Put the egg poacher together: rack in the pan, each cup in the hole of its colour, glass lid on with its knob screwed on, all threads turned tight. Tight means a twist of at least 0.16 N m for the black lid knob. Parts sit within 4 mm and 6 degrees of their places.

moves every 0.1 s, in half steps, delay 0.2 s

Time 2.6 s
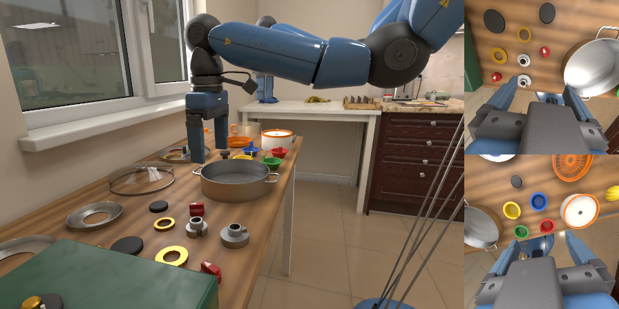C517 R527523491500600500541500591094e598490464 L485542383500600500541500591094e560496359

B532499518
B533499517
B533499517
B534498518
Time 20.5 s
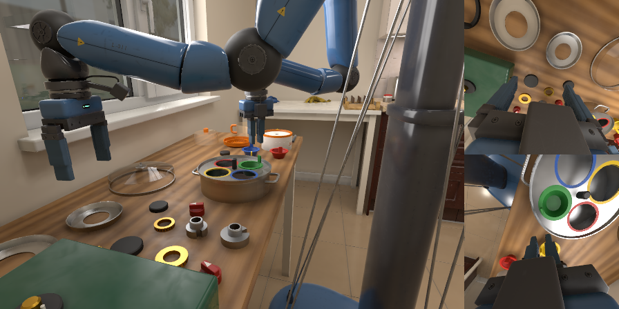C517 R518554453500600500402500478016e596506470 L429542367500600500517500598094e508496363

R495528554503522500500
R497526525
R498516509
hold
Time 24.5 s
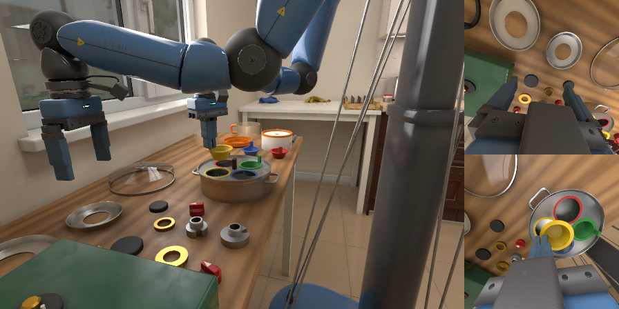C517 R483548416500600500585500553002e551505454 L429542367500600500517500598094e508496363

hold
hold
hold
R499516502
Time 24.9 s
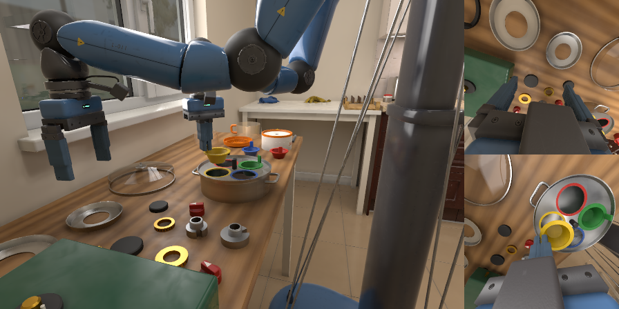C517 R482548414500600500589500545002e551505453 L429542367500600500517500598094e508496363

R499534502
R500552503
R500562503
R500554503
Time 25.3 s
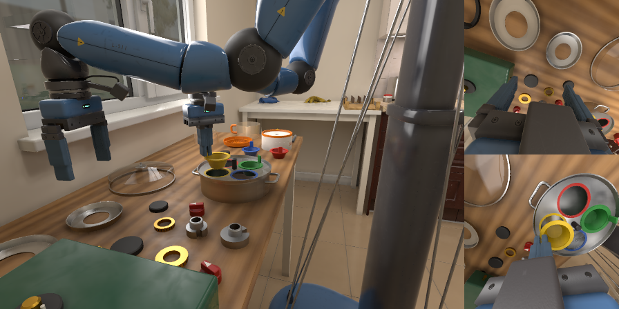C517 R482555415500600500589500545002e551505453 L429542367500600500517500598094e508496363

R500534503
R502514501
R500504500
hold
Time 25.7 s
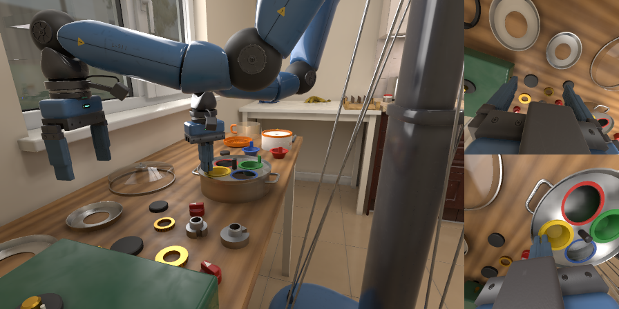C517 R482563415500600500589500546002e552505454 L429542367500600500517500598094e508495363

hold
R500500500500500500514
hold
hold
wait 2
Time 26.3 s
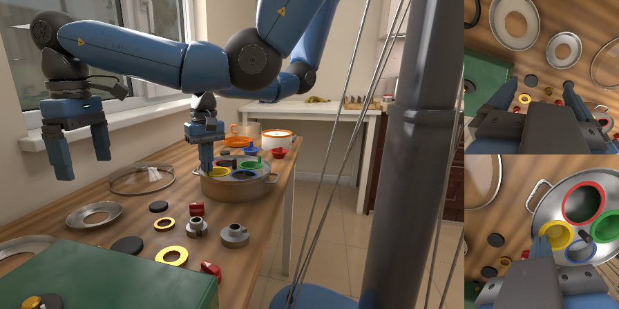C517 R482563415500600500589500546011e552505454 L429542367500600500517500598094e508496363

hold
R500494500
R500484500
R500470500
R501456498
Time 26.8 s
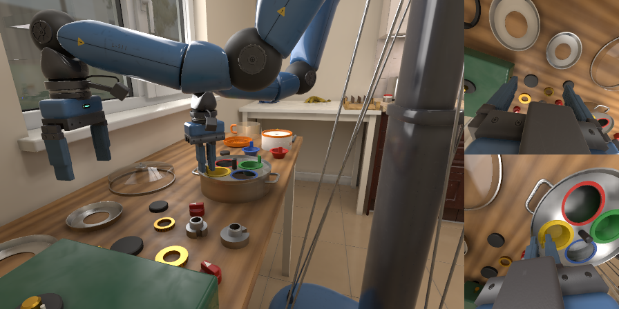C517 R482563415500600500589500546016e552505454 L429542367500600500517500598094e508496363

R501452498
R500464500
R500480500
R500492500
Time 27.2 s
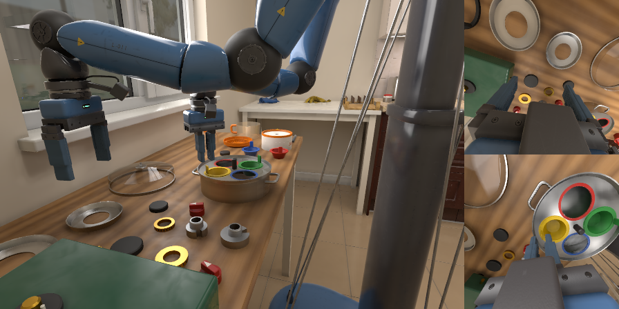C517 R482554415500600500589500546016e552505454 L429542367500600500517500598094e508496363

hold
hold
B500500497
B498499487
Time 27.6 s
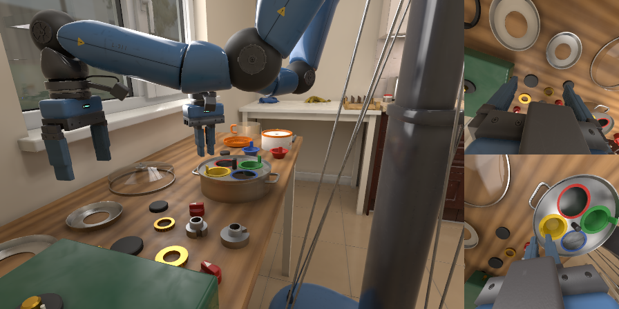C517 R482552415500600500589500546016e551505453 L429542367500600500517500598094e508496363

B496497472
B494495458
R504498505 B493494447
B492493438
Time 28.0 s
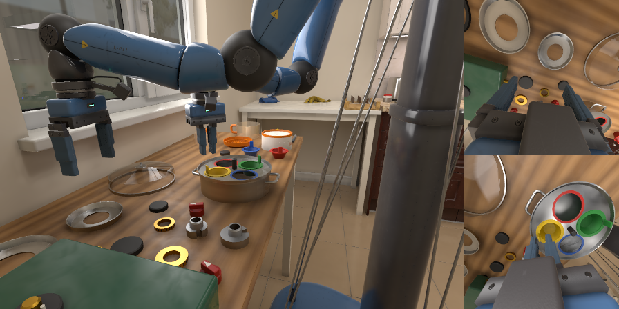C517 R484552423500600500592500539016e556505457 L428543380500600500525500597094e507496370

B491493431
B490493428
B490493429
B491493432
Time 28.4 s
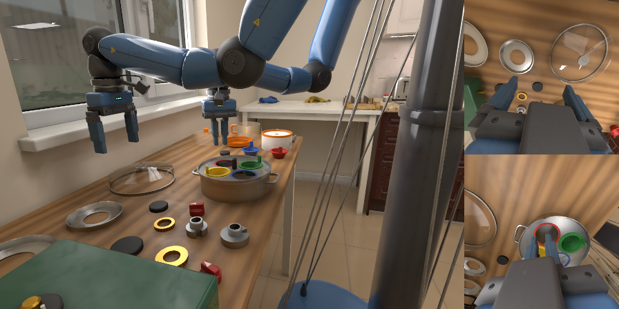C517 R494552446500600500598500519016e571505464 L430542415500600500544500590094e504495389

B492494438
B493495447
B494495458
B496497471
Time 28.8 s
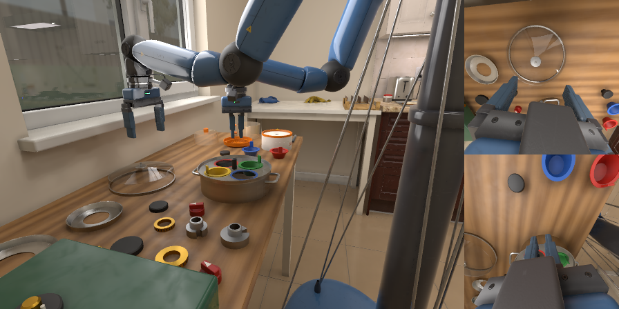C517 R507552465500600500600500500016e586505467 L438542446500600500560500580094e506495406

B499499486
hold
hold
hold
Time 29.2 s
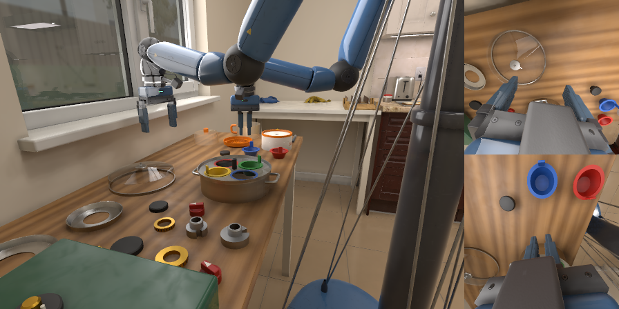C517 R511552470499600500600501495016e590505468 L442542455500600500565500576094e507495411

hold
hold
R516498509 L516500509500498500460
R531498518 L531504518500494500460
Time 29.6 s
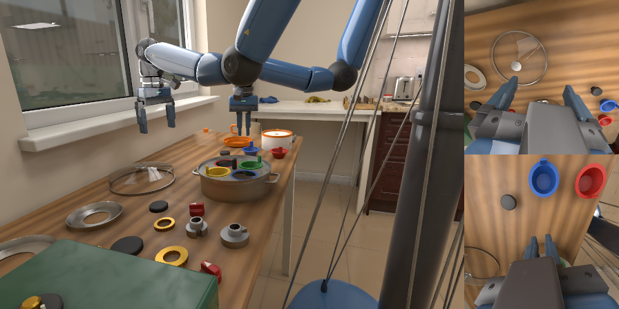C517 R510552469500600500600500495016e590505468 L441542454500600500564500576094e507496411

R555496533 L557510534500490500460
R577494547 L578512550500486500500
R595494557 L593514559500482500460
R601494562 L600514563500480500460
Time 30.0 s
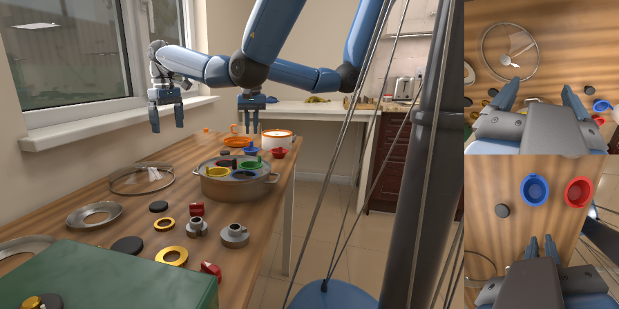C517 R521551476500600500600500495016e600507469 L452544462500600500559500581073e514498412

R601494562 L601516565500480500460
R601494562 L600518563500482500472
R601494562 L598518562501482498500
R599494561 L599516561501480498500
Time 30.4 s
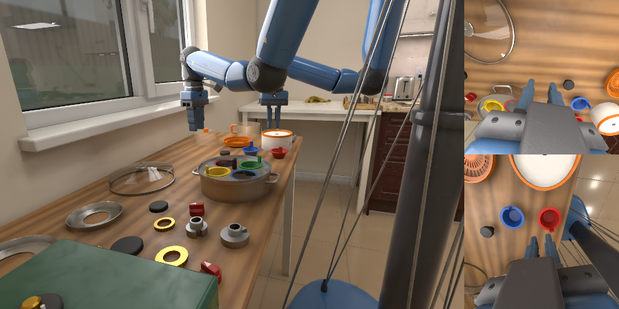C517 R541550488499600499600501495016e614509468 L472547474500600499548501588023e521500413

R601494562 L599516561500480500500
R603494563 L600516563502480501500
R601494565 L600516563503480500500
R600494563 L598518562501480498500
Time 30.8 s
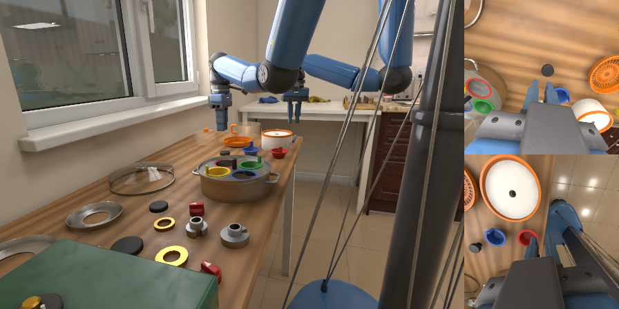C517 R563548502499600499600501495016e628508460 L494551488499600499534501594016e529501417

R595494560 L592522558501482498500
R585494553 L580524554501484498500
R562496541 L552528534501490498500
R540498527 L525528516
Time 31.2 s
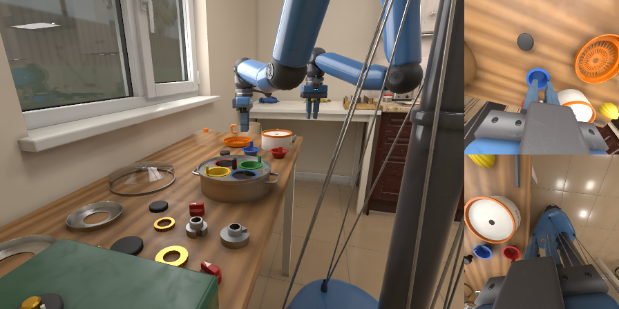C517 R586547516499600499600501495016e627506449 L517557502500600500519500598016e536499425

R519500514 L506518505
L500504500500500500500
hold
hold
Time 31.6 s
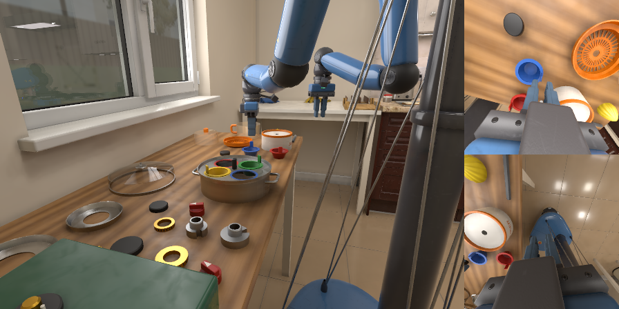C517 R592547519499600500600501495016e625506449 L520560504500600500517500599016e537498426

hold
hold
L498510499
L498522499500498500500
L497534500
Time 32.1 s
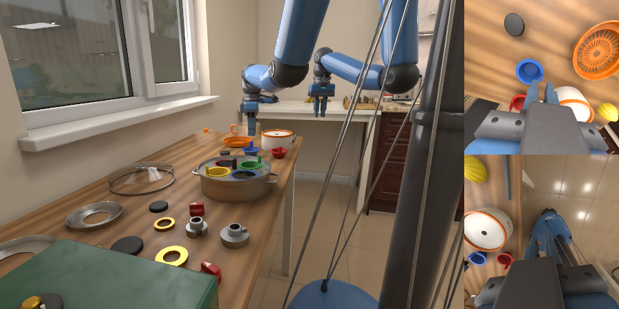C517 R592547519500600500600500495016e625506449 L520561504500600500517500599016e537498426

L497540500501498498500
L498536499
L500526500500500500483
L500512500
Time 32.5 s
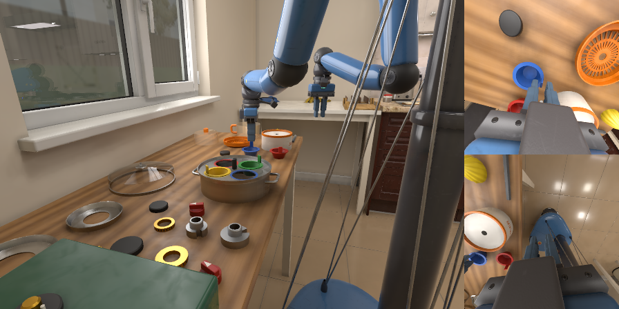C517 R592547519500600500600500495016e625506449 L519567504500600500516500599016e537498427

L500504500
L500500500
hold
hold
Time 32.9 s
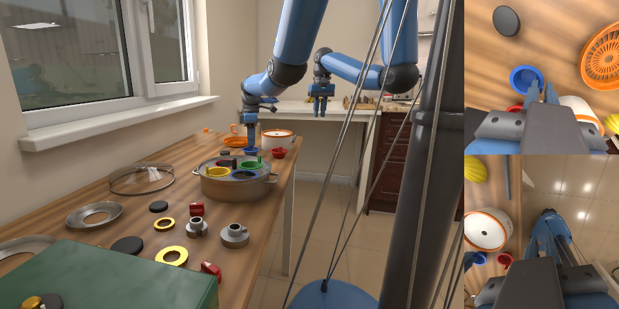C517 R592547519500600500600500495016e625506449 L519571504500600500516500599004e537497428

L500496500
L500484500
L500466500
L500438500
